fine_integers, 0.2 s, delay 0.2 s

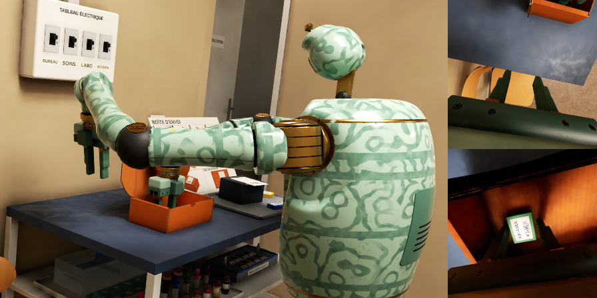R 527 63 900, -1 0 -100, 2 -100 0, 49. L 588 272 1042, 0 -16 -99, -100 1 -1, 40. Base. Camera -373 1201 1317, 53 -84 -14, -83 -55 12
52665,6324,89950,-31412,-337,82,4903,58803,27244,104166,21253,-21505,1807,3993,0,0,0

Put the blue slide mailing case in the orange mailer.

52702,6279,92051,-31411,-334,59,4904,58803,27235,104156,21253,-21507,1805,3993,-11,0,0
